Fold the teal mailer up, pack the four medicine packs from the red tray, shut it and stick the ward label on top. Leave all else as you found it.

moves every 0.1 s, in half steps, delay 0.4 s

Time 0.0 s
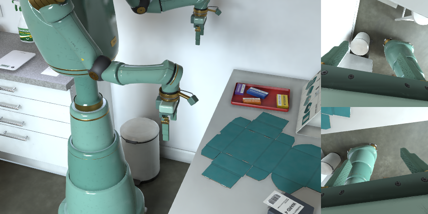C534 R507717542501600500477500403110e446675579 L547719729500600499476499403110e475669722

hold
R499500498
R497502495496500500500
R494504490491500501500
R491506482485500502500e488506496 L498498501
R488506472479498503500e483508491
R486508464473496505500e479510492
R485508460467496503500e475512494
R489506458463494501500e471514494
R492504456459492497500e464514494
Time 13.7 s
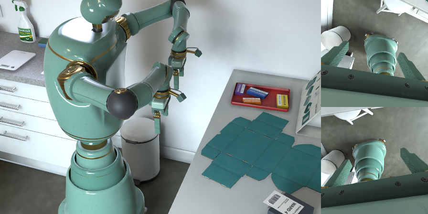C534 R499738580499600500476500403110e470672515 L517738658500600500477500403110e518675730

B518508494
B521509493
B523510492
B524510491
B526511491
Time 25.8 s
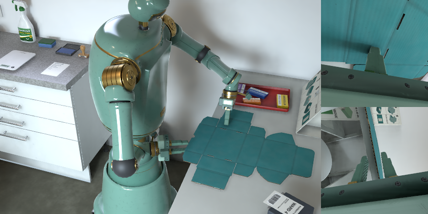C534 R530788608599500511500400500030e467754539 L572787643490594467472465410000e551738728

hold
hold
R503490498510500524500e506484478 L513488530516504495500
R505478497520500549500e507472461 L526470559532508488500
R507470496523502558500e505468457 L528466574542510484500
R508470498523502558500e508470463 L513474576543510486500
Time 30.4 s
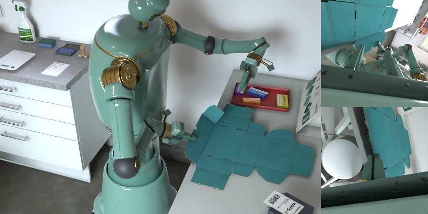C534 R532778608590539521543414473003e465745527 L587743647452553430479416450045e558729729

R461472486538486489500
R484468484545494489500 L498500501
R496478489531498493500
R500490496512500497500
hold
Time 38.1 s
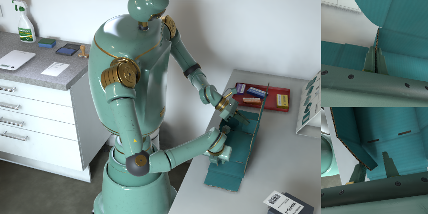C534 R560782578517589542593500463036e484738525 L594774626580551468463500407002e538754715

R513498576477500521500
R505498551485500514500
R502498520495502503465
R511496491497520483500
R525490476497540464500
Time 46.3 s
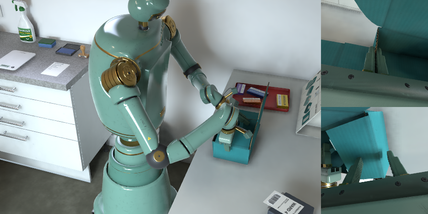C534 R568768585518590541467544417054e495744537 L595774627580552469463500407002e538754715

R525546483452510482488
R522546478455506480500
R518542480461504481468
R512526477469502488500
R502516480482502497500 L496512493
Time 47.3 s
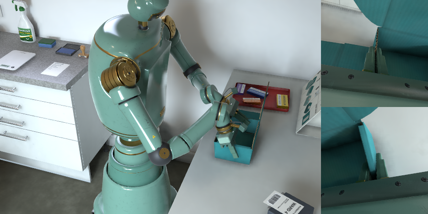C534 R576781581539591486465501407009e498748547 L595774627580552469464500407002e538754715

L476486510505506504500e502492520
R502510487 L459462525511510507500
L464452529523522514500
L480458528532532523500
L498468527540542525500
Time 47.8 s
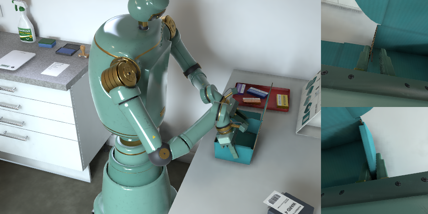C534 R576781580539591486464501407009e498748546 L593773628578554468462501408023e538753716

L506476529542548524500e567440523
L515484533542556519500e563430535
L523492538537562515500
L525496538532564511500
L526500540530566508540
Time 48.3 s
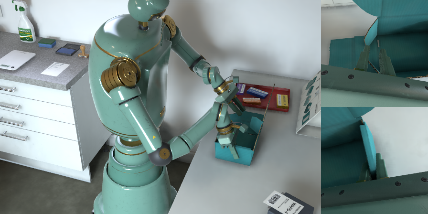C534 R576781580539591485464501407009e498748547 L588764635557575466434517427022e548744723

L525508538528568509540
L526516536524568509534
L525526534520570509500
L523532531517566509500
L513522518510542505500
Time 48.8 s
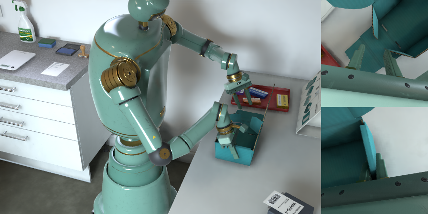C534 R576781580539591485464500407009e498748547 L594764646529589466404524483063e556728732

hold
L500500500
hold
hold
hold
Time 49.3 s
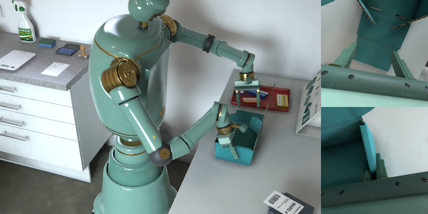C534 R576781580539591485464500407009e498748547 L598769652509594468406518529077e558725732

L504532491505508504500
L508562479507514508500
L500558461505514509500
L487534447503508505500e508528447
L478514436
L474504434
L475500435
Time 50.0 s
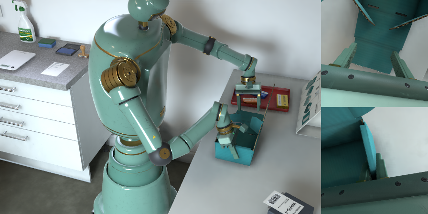C534 R576781580539591485464500407009e498748547 L599777649503596471407514535077e560729725

L474500437
L475500438
L475500438
L474500437
L474500441
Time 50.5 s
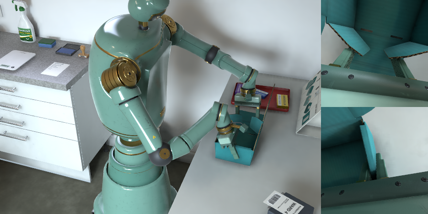C534 R576781580539591485463500407009e498748547 L593780632501596472408512537077e562733712

L484500461
hold
hold
hold
hold
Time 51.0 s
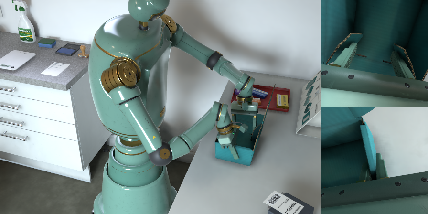C534 R576781580539591485463500407009e498748547 L587780617501596472408512537076e564735701

L518498545
L535496589
L540494606500494504500
L537490597500486512460e491484571
L529484580497470523460
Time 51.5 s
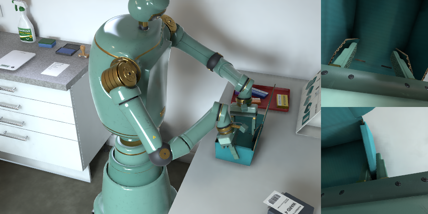C534 R577781580539591485463500407009e498748547 L588780619501596471408512537076e563735704

L524480567496456533460
L518476557496446540464
L515476552495442543500
L515474552494438545500
L515474552494438545500
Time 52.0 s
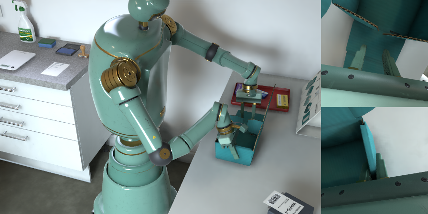C534 R577781580539591485463500407009e498748547 L596777643493595469402499517035e562729722

L515474552494438545500
R496510498503500501500 L516478551493440544500
R497510495512500497500 L519482551493440544500
R495510491525500492500 L521488555494440545500
R494510490532500488500 L521494558494440545500
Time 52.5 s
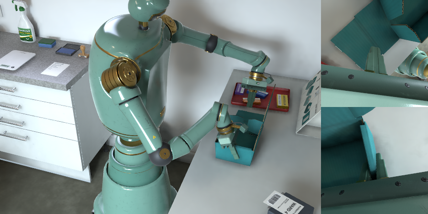C534 R577781580539591485463500407009e498748547 L600770657477587456415460466000e561723732

R494510490532502488500 L521498555495444543500
R494512490531502489500 L514500536497464525500
R495512491529500490500 L505500509
R496510493517500494500 L489498469
L477494442
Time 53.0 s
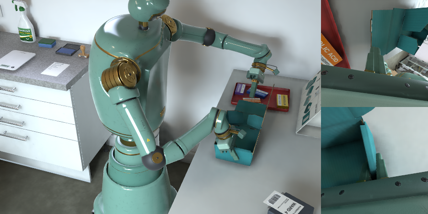C534 R576780578546589504464523409009e490749540 L605767671473573437466432435000e557719740

R498510501488502507500 L471492429
R498508504475502513500 L472490433
R499510505467500515500 L482494457
R501510509470500516500 L490496476
R503510510472500515500 L485490460497500502500
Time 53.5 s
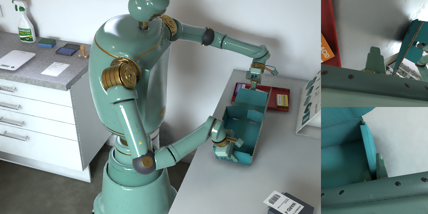C534 R576781577550585514466534413009e485749537 L602766663474572435473430433000e557720740

R503510510473498514500 L476476437492500502500
R501510506483498510500 L468470423497500502500
L467470422505500497500
L468478423513500495500
L471490429521500492514
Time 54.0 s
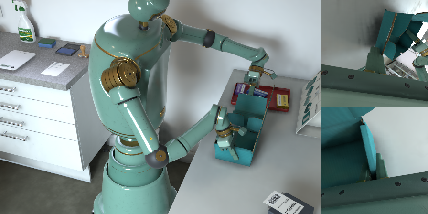C534 R576780579539591486462502407009e497748546 L597763651473570434474429435000e558721736

L477506442534500487510
L483518456544500483540
L491528473543500482532
L496534486530500487540
L496536486505500497527
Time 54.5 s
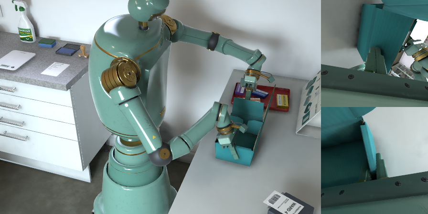C534 R576780579539591485463500407009e498748547 L590759633478581446470441425010e566720725

L495538484486500504497
L498534480486498499500
L503532482498496489491
L511532484515494475500
L519536489527490463497
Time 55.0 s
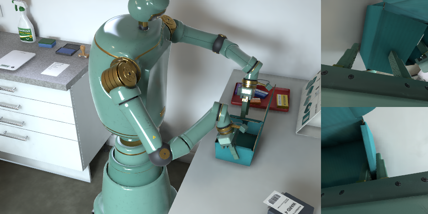C534 R576780579539591485463500407009e498748547 L588767627484590460466457417055e569720717

L525540492527490456500
L528542492522490454488
L528542497515494456500
L527542498513496460467
L524526509511498472500
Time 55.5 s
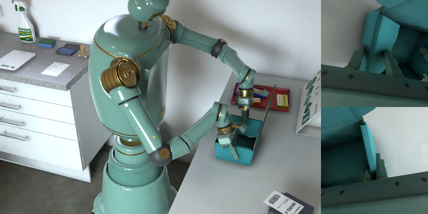C534 R576780579538591485463500407009e498748547 L591776623509595471463476410043e569723710

L515516514511498487500
R499510505501496502500 L513514511507498496500
hold
hold
R498516501501496502509 L509518504503496498497
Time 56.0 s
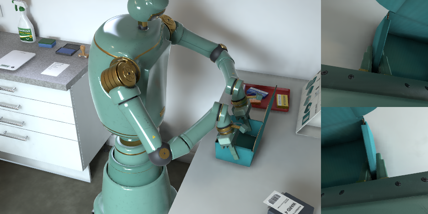C534 R576780579538591484461500408009e498748547 L596781624537591483461498408010e568726706

R496522498 L508522502
R498522497501498502509 L508526502
R498524497 L507532503503494501509
R501522497 L508536505
R498522497 L504526502503496501509
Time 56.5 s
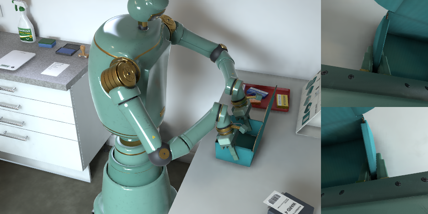C534 R576782579538591484462500407010e498748546 L596781624538591483460499408010e568727706

R500522496 L502524503
R500526496 L502526503
hold
hold
hold
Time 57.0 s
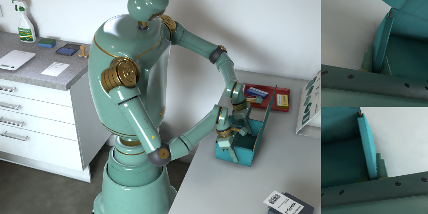C534 R576784579537592485463500407010e497749547 L596785624537591484462499408011e568728705

hold
hold
hold
hold
hold
